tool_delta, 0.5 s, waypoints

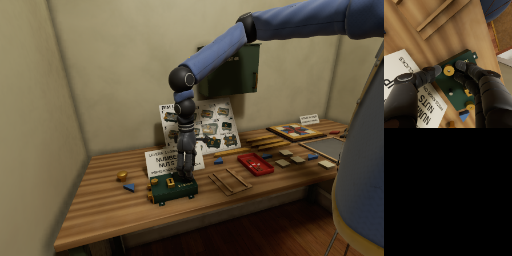R -32 420 664, 0 100 1, -27 1 -96, 30, tips 0 -27 176, 15 26 178, -15 26 178. Base. Camera 484, -2 34 94, 100 5 0

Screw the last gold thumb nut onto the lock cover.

R498501500500499386501t500500500i500501500m500501500 B500500500
